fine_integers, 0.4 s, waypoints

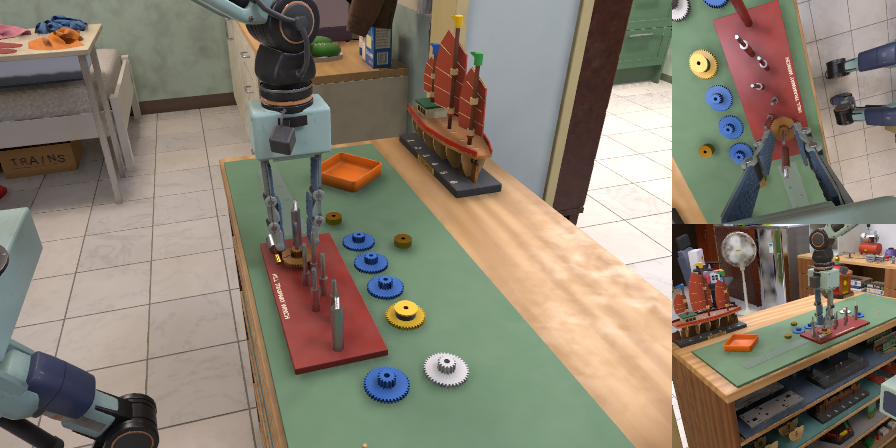R 483 -41 71, -1 -1 -100, -100 0 1, 34. Base. Camera 378 -682 465, 21 83 -51, 97 -26 -2
48265,-4098,7121,22182,-22126,-13,3440,0,0,0

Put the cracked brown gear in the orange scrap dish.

48200,-4092,5620,22174,-22131,41,3500,-17,2,1
